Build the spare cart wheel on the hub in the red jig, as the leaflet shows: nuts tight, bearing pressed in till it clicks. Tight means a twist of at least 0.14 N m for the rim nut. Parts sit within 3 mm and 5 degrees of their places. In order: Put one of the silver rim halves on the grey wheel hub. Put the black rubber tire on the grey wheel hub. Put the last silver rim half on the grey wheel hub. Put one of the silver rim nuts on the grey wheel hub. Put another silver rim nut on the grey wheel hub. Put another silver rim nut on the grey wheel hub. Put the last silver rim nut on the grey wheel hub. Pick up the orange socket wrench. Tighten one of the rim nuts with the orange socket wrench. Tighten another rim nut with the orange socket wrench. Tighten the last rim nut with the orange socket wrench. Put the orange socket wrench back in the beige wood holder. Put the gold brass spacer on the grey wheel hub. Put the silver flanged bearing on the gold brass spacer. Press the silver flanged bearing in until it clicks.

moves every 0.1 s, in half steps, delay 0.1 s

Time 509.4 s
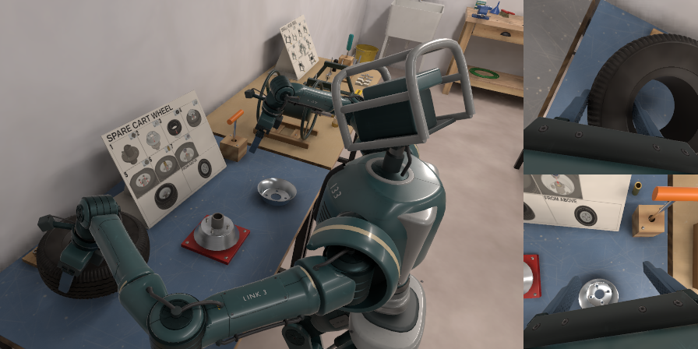C534 R512665542473594520522486596110e593639557 L414682404463593504520504598071e482638343

L572454559504520498500
L577456564504522498500
L579458566504524498500e493484511
L579462566504524498500e495484513
L579468566506522497500e492484521
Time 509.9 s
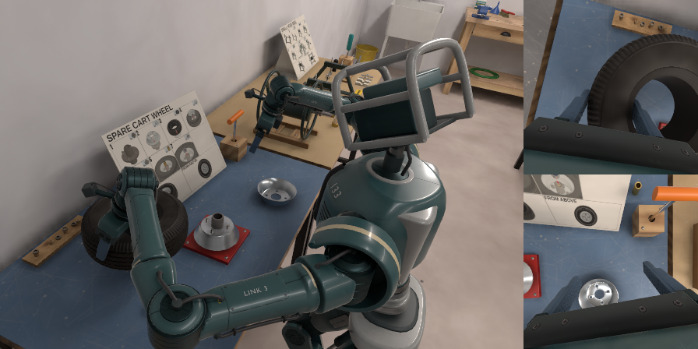C534 R512665542473594520522486596110e593638557 L433671419465593510539505592071e481635344

L579478566506522497500e492490521
L581486566504524498500
L584494570504524498500
L584498570506522497500
L581502568506522497500
